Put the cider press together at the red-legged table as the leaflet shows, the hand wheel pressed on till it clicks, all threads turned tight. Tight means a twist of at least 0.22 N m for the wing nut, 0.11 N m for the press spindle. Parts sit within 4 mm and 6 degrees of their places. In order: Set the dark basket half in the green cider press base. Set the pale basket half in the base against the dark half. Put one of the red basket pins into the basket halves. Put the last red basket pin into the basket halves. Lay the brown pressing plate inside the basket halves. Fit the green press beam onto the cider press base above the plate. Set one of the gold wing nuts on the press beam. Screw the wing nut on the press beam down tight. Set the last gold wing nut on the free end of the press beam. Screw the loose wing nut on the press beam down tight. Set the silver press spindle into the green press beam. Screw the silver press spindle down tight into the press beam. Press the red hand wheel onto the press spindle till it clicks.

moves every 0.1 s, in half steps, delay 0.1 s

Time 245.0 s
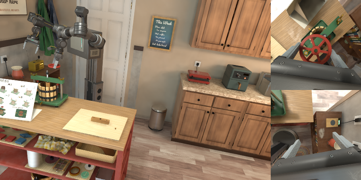C522 R247635746474594478404473499110e232559808 L335641668472595485457501590099e401553642

L452516518
L476526510499502503500
L492524503498502501500
L500518500
L502512499e496502500
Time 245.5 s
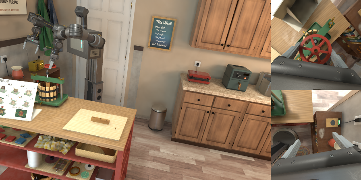C522 R247635746474594478404473499110e232559808 L327645671470594487461500592099e391557644

hold
hold
hold
hold
hold
hold
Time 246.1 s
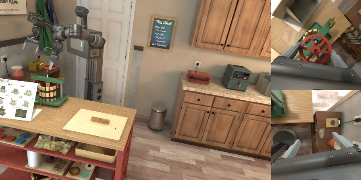C522 R247635746474594478404473499110e232559808 L327647671470594487461500592099e391557644

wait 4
L500500500
L496502498
L492502495
L490502495
L490502495
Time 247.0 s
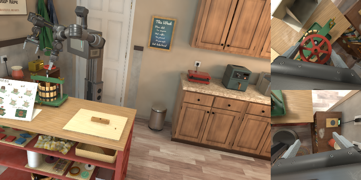C522 R247635746474594478404473499110e232559808 L326647670470594487461500592099e390558644

L489504493
L490504495
L490502495
L491502494
L491504494
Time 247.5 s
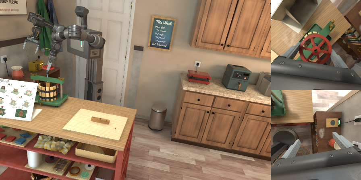C522 R247635746474594478404473499110e232559808 L323648669470594487461500592099e389559644

L492506495
L492508495
L496510498
L500512500
L501512502
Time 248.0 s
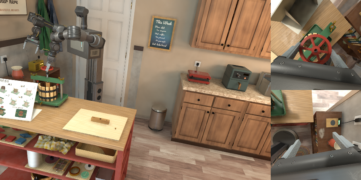C522 R247635746474594478404473499110e232559808 L321650667470594487461500592099e388561644

L501512502
L500510500
L500510500
L500512500
L501512502
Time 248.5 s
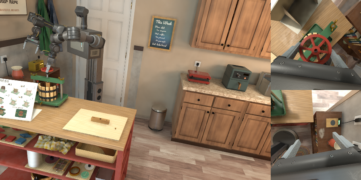C522 R247635746474594478404473499110e232559808 L321653667470594487461500592099e387563643

L501508502
hold
L500500500
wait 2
L502502499
L502506499
L502510499
L500516500
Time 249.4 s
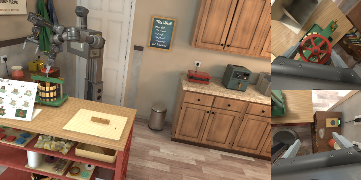C522 R247635746474594478404473499110e232559808 L321655668470594487461500592099e387565643

L502520499
L502524499
L502530499
L502530499
L502530499502500496500
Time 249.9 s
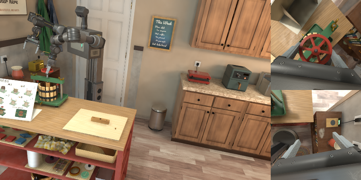C522 R248635746474594478404473499110e231559808 L321656668469594486461500592100e387566643

L502528499
L502530499
hold
L498500497500500500500
L499500498502500499500
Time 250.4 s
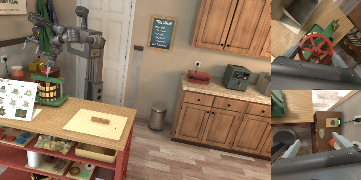C522 R248635746474594478404473499110e231559808 L321657667469594486461501592100e386567643

hold
L500500500502500499500
hold
hold
L501496502502500499500
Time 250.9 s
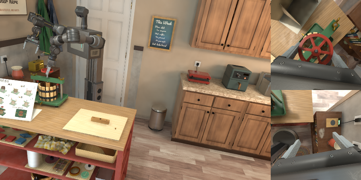C522 R247635746474594478404473499110e232559808 L321657667470594487462501592100e386567643

L501494502
L500492500
hold
hold
L501498502500500500500
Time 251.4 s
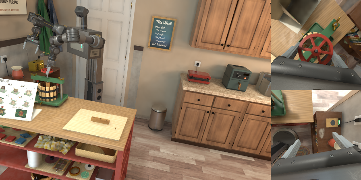C522 R247635746474594478404473499110e232559808 L321657667471595487462501592100e386567643

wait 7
L500500500500500500511
hold
hold
hold
hold
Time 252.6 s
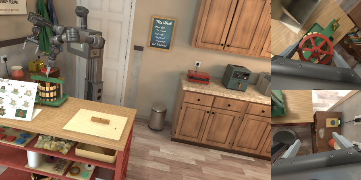C522 R247635746474594478404473499110e232559808 L321657668470595487462501592110e386567643

hold
L507482503
L512462504501500502500
L520440509
L529432513500500500500
L539422521497500499500
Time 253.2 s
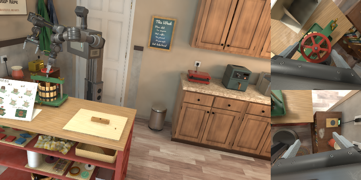C522 R247635746474594478404473499110e232559808 L323651668470594487462500592110e389563643

L545420526494500499500
L545426526e527428521
L540438522496500500500
L529454517
L521468511497500499500
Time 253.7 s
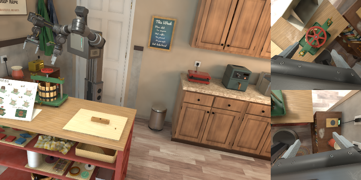C522 R247635746474594478404473499110e231559808 L333633674469594484462503592110e396547647

L510484505
hold
hold
hold
hold
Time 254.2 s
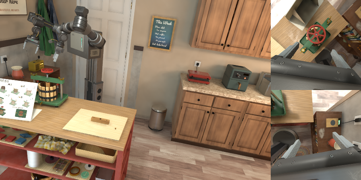C522 R247635746474594478404473499110e231559808 L336629675470594483462504592110e398543648

hold
hold
hold
hold
hold
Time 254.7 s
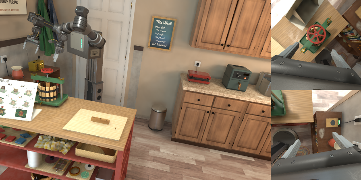C522 R247635746474594478404473499110e231559808 L336629675470594483462504592110e398543648

hold
hold
hold
hold
hold
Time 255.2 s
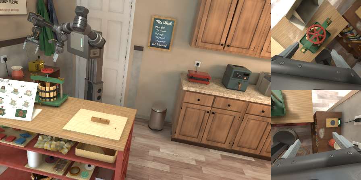C522 R247635746474594478404473499110e231559808 L336629675470594483462504592110e398543648

done
